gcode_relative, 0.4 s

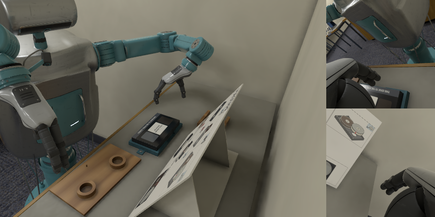R 543 -164 1083, 0 0 -100, 100 0 0, 96, tips 15 -12 123, 21 106 124, 4 106 125. L 404 348 956, 0 0 -100, 40 92 0, 96, tips 16 12 123, 21 -106 124, 4 -106 125. Base. Camera 955 -267 1416, -59 61 -53, 70 71 5

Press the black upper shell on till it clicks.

T2 G91 G1 X-14.0 Y34.7 Z7.3 A-0.1 B-0.1 C15.6 S96.0
